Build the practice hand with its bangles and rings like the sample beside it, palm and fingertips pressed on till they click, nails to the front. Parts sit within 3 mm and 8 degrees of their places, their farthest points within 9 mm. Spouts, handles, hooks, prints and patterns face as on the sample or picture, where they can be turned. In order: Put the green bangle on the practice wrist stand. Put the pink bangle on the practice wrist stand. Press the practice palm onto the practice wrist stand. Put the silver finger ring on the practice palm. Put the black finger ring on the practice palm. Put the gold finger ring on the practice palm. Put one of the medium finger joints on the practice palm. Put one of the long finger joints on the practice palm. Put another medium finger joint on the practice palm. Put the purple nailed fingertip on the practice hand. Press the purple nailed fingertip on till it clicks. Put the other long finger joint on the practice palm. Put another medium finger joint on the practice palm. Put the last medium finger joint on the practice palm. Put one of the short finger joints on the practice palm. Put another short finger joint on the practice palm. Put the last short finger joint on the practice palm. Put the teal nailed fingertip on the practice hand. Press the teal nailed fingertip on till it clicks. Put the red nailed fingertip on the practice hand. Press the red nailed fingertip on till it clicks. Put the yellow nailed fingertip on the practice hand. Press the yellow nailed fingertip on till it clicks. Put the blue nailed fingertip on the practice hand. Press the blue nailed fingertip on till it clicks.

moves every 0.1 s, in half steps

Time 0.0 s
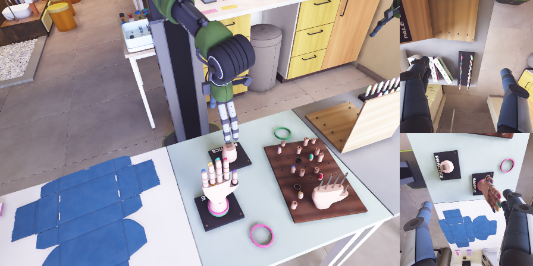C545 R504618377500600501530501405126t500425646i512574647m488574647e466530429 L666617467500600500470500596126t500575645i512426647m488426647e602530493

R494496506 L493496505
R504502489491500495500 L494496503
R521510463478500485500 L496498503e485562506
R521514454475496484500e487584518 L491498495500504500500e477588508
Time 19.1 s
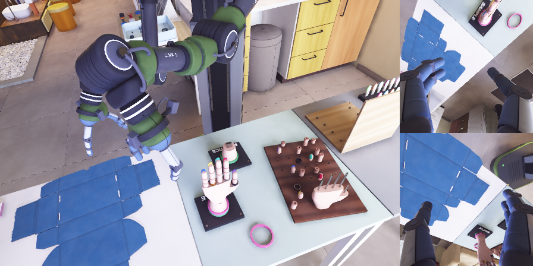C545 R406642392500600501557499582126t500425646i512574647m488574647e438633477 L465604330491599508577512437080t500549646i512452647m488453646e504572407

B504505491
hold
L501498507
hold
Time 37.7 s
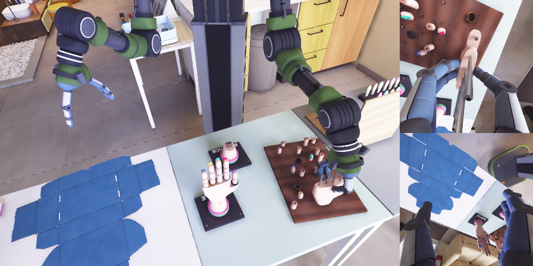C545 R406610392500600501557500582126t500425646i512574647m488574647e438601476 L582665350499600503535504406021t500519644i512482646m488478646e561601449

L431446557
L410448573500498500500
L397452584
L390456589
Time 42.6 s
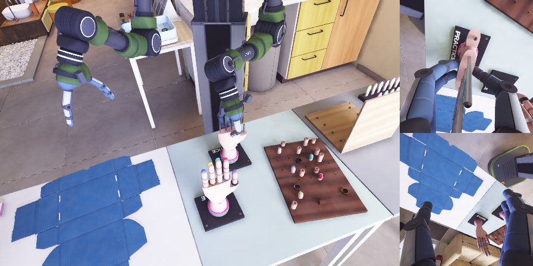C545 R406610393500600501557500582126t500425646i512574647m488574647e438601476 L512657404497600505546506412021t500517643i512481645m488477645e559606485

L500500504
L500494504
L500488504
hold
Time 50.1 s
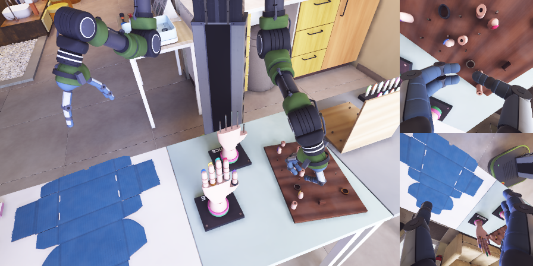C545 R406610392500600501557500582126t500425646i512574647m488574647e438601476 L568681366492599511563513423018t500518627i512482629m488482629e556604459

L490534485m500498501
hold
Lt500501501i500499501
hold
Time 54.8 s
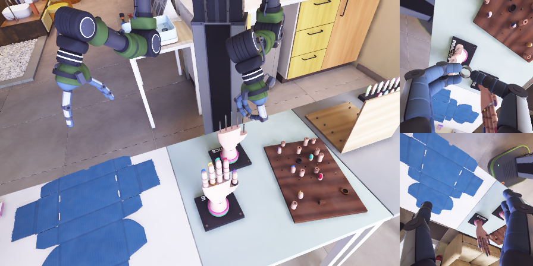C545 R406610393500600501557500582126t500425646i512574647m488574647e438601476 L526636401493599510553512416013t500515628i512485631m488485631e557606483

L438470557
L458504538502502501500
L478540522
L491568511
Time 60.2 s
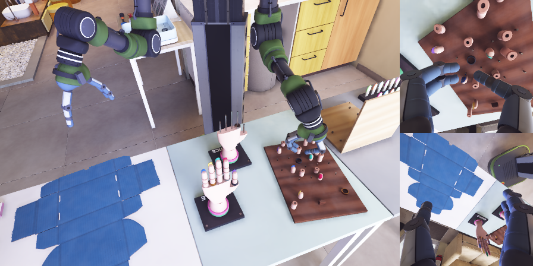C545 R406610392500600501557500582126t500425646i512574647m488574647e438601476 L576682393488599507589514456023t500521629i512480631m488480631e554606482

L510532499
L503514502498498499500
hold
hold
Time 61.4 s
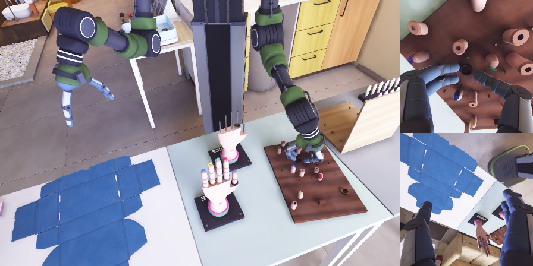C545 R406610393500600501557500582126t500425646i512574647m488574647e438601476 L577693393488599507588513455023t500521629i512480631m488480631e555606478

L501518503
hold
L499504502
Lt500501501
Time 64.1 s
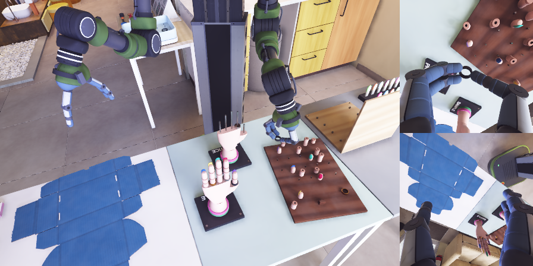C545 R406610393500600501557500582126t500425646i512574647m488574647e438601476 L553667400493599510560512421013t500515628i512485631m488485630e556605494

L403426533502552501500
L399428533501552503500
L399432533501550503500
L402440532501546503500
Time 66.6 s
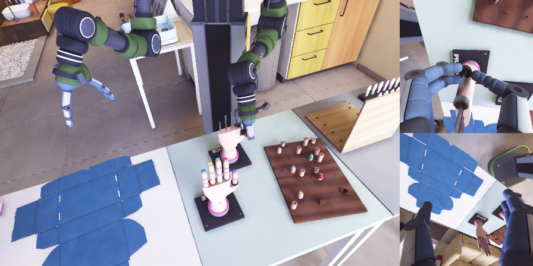C545 R406610393500600501557500582126t500425646i512574647m488574647e438601476 L526665409497599513521513403014t500516629i512485630m488485631e563605496

hold
hold
hold
L501500503
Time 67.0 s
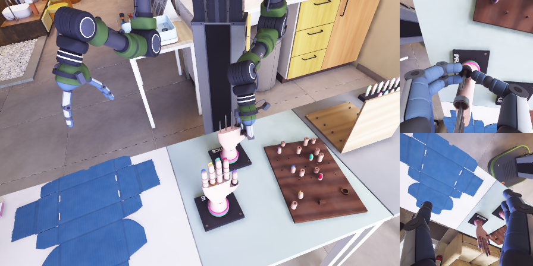C545 R406610393500600501557500582126t500425646i512574647m488574647e438601476 L526665409497599513521513403014t500516629i512485631m488485631e563605496

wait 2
Lm500501500
Lt500501500i500500501m500500501
Lt500502500i500498500m500498500
Lt500503500i500497500m500497500
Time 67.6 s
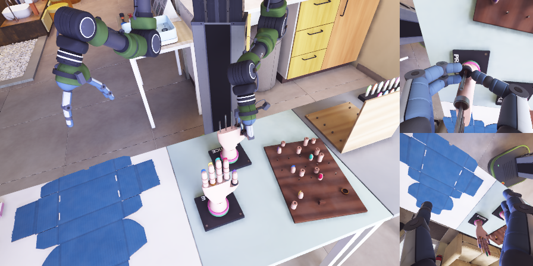C545 R406610393500600501557500582126t500425646i512574647m488574647e438601476 L526665409497599513521513403016t500517630i512484631m488485631e563605496

Lt500504500i500496500m500495500
Lm500496500
hold
Li500499499
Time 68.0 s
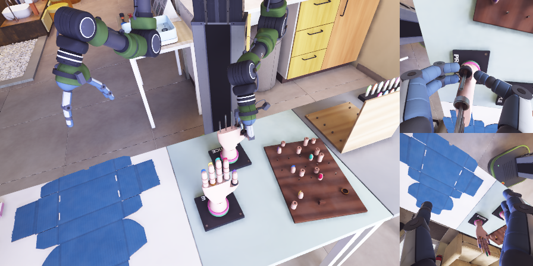C545 R406610393500600501557500582126t500425646i512574647m488574647e438601476 L526666409497599513521513403024t500521630i512481631m488480631e563605496

L502490501
L502474501
L502452501
L499432502
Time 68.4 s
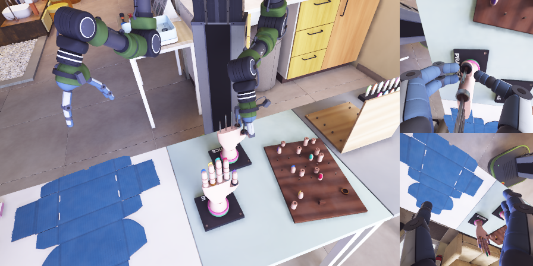C545 R406610393500600501557500582126t500425646i512574647m488574647e438601476 L526662409497599513521513403024t500521630i512480630m488480631e563605496

L508430498
L523444488500498500500
L549468470500496500500
L575492453500492500500
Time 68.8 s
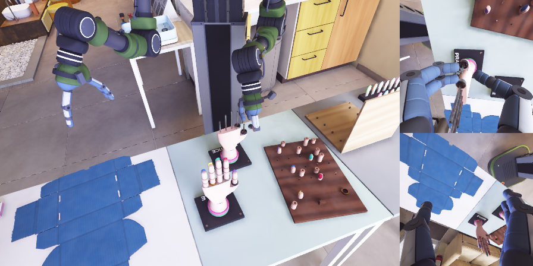C545 R406610393500600501557500582126t500425646i512574647m488574647e438601476 L530653406497599512522513403024t500521630i512480630m488480631e562605496

L596510439500488500500
L610522431500484500500
L617530426501482498500
L620536425499480497500
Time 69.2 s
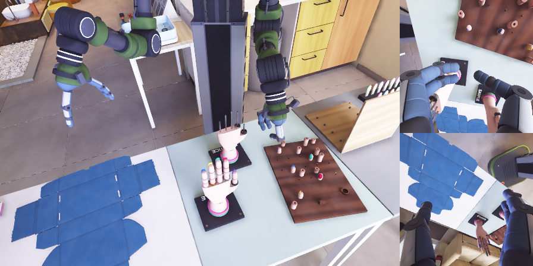C545 R406610393500600501557500582126t500425646i512574647m488574647e438601476 L548656395495599513530514406024t500521630i512480630m488480631e557606491

L620540425499480497500
L619542427498480499500
L619542427498482499500
L619544427498482499500
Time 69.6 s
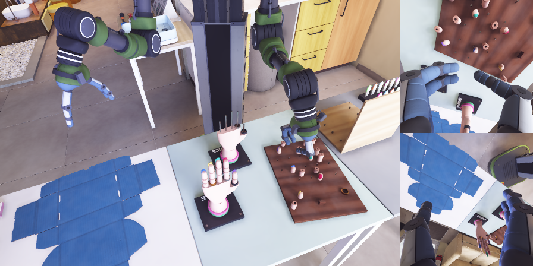C545 R406610393500600501557500582126t500425646i512574647m488574647e438601476 L567663382494599512540514410024t500521630i512480630m488480631e555606479

L617548426498482499500
L615550427499480497500
L615552427499480497500
L614552429499480497500
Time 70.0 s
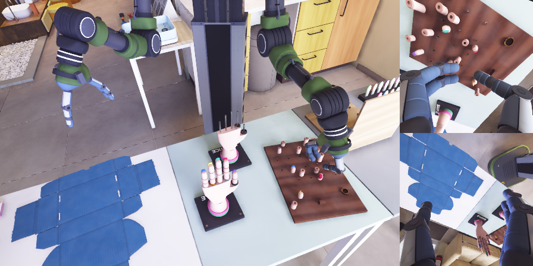C545 R406610393500600501557500582126t500425646i512574647m488574647e438601476 L586672370493599512550514414024t500521630i512480630m488480631e558605464

L610554431498482499500
L604558437498484499500
L588556446498488499500
L564550460498492499500
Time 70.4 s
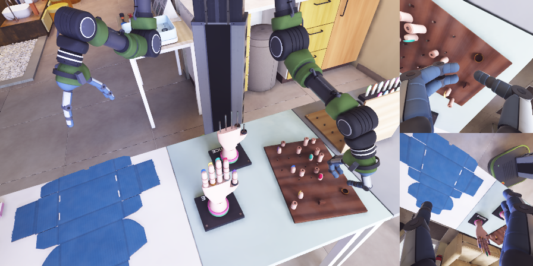C545 R406610392500600501557500582126t500425646i512574647m488574647e438601476 L602681360492599511557514419024t500521630i512480630m488480631e566600448

L539536476
hold
hold
hold
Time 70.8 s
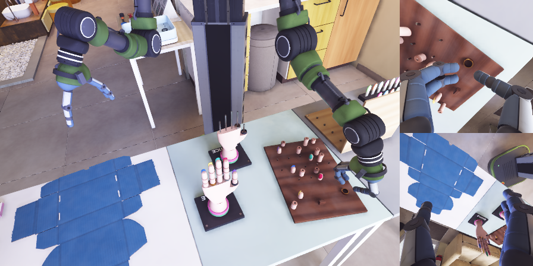C545 R406610393500600501557500582126t500425646i512574647m488574647e438601476 L606685358492599511558513420024t500521630i512480630m488480631e570597442

hold
hold
hold
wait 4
L499508502
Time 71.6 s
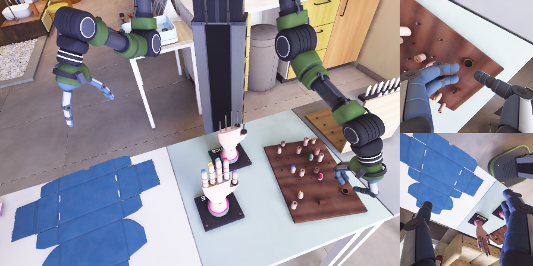C545 R406610393500600501557500582126t500425646i512574647m488574647e438601476 L605685358492599511558513420024t500521630i512480630m488480631e570597442

L499520502
L499534502
L498542503
L501542503
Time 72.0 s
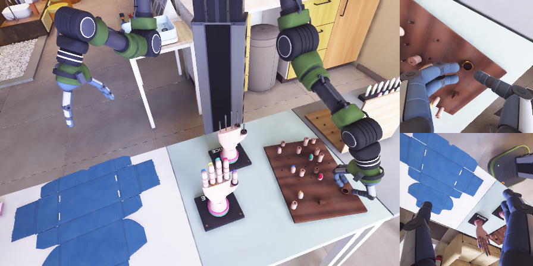C545 R406610393500600501557500582126t500425646i512574647m488574647e438601476 L605690358492599511558513420024t500521630i512480630m488480631e570596439

L501534503
L501526503
L499516502
hold
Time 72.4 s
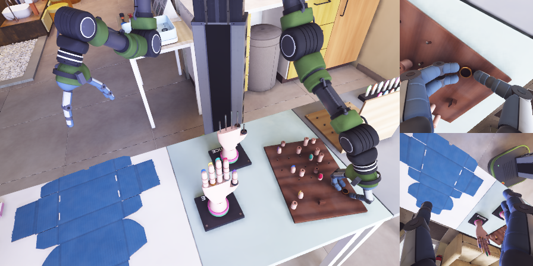C545 R406610392500600501557500582126t500425646i512574647m488574647e438601476 L606695358492599511558513420024t500521629i512480630m488480631e572594436

hold
hold
hold
L497504505t500496501i500505500m500506499
L497506505
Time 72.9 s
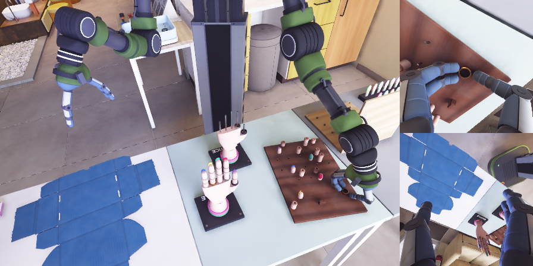C545 R406610393500600501557500582126t500425646i512574647m488574647e438601476 L606695357492599510558513420021t500519628i512481630m488481631e572594436

Lt500496501
Lt500496501i500505500m500505500
Lt500501501i500501500m500501500
Lt500499499i500502499m500502499
Lt500498498i500503498m500503498
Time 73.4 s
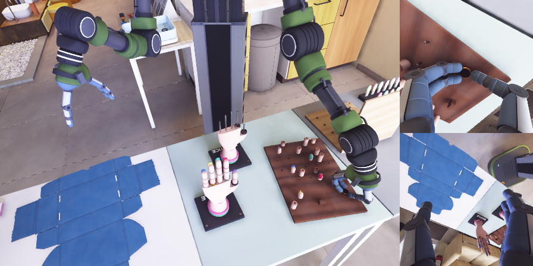C545 R406610393500600501557500582126t500425646i512574647m488574647e438601476 L606695357492599510558513420014t500516628i512485631m488485631e572594435

L499502506
L499492506t500496499
L497478505i500503499
L489462508
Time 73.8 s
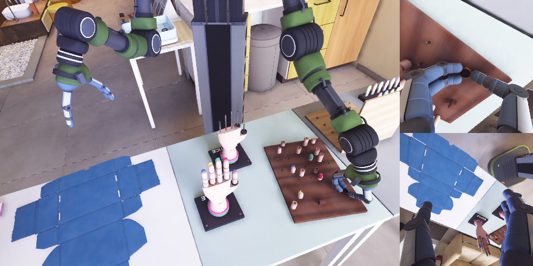C545 R406610392500600501557500582126t500425646i512574647m488574647e438601476 L605694358492599511558513420013t500515628i512485630m488485630e572595437

L477446512
L454432525
L431420537
L413414545
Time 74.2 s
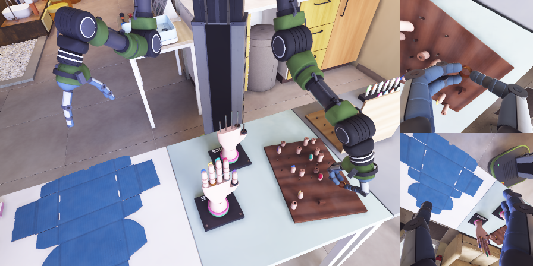C545 R406610392500600501557500582126t500425646i512574647m488574647e438601476 L601687359492599510558513420012t500514628i512485631m488485631e566600446

L401412550501502498500
L394414553
L392416554
L391418555502502501500
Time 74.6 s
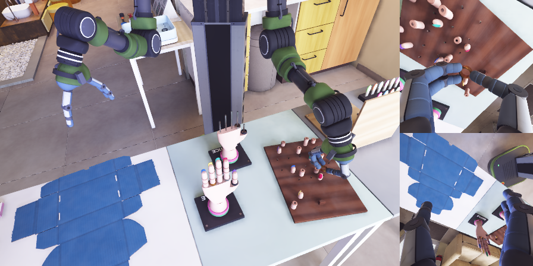C545 R406610393500600501557500582126t500425646i512574647m488574647e438601476 L583671368494599510558512419012t500514628i512485631m488485631e559605461

L391418555t500498500i500504498m500504498
L390420557501502503500
L388422556501502503500
L388424556
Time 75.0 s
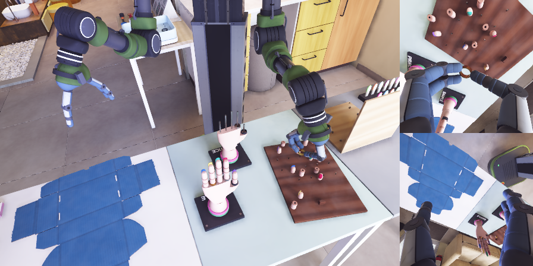C545 R406610393500600501557500582126t500425646i512574647m488574647e438601476 L566658377493599510557512418013t500515629i512485631m488485631e555606472

L388426556502502501500
L388428556502502501500
L385428557502504501500
L385430557
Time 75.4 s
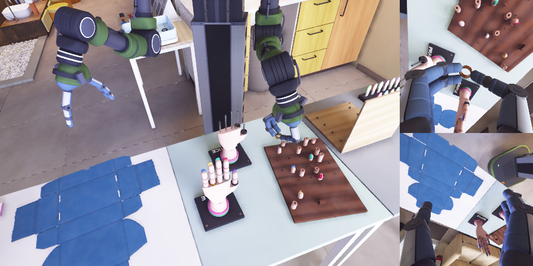C545 R406610393500600501557500582126t500425646i512574647m488574647e438601476 L547647385493599511556512418013t500515629i512485631m488485631e554606478

L382434558
L382438559502502501500
L382442559
L382450559
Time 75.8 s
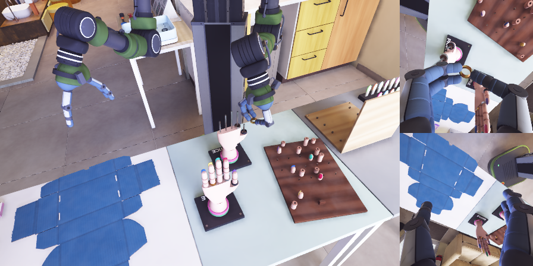C545 R406610393500600501557500582126t500425646i512574647m488574647e438601476 L528636394494599511554512417013t500515629i512485631m488485631e554606478

L385460557502502501500
L402484548
L424510537
L452544524
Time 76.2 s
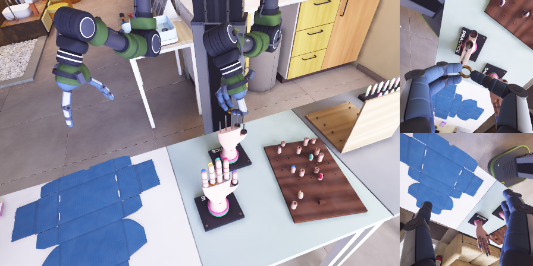C545 R406610393500600501557500582126t500425646i512574647m488574647e438601476 L512633402494599511554513417013t500515629i512485631m488485631e553606476

L477568512
L492586507
L500592504499500502500
L501584503
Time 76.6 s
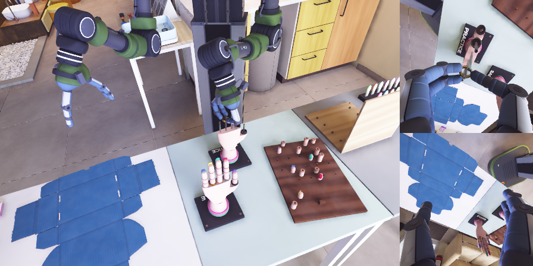C545 R406610393500600501557500582126t500425646i512574647m488574647e438601476 L509643403494599512554513417013t500515629i512485631m488485631e554606479

L501568503
L501542503
hold
hold
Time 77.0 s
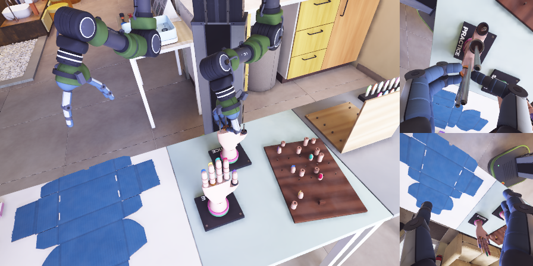C545 R406610393500600501557500582126t500425646i512574647m488574647e438601476 L509654404493599511554513417013t500515629i512485631m488485631e555606480

L502502501
hold
hold
L502502501t500498500i500503498m500503499
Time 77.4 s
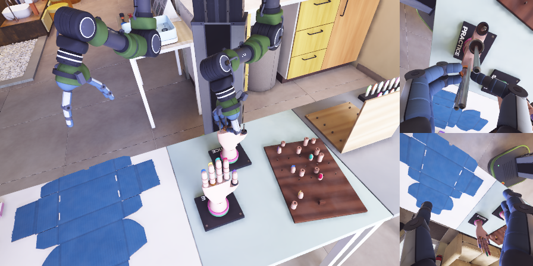C545 R406610393500600501557500582126t500425646i512574647m488574647e438601476 L509654404493599511554513417013t500515629i512485631m488485631e556606480

L502504501t500499500m500502499
L502506501i500502498
L502508501t500499500m500501499
Li500501499
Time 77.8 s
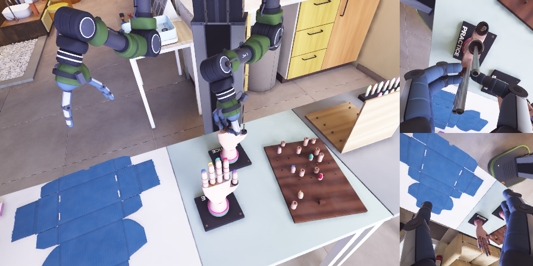C545 R406610393500600501557500582126t500425646i512574647m488574647e438601476 L509655403493599511554513417014t500516629i512485630m488485631e556606480

Lt500500499
hold
Lm500501500
Lt500499500i500501500
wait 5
Lm500500499
Lt500501500i500501500m500501500
Lt500502500i500498500m500498500
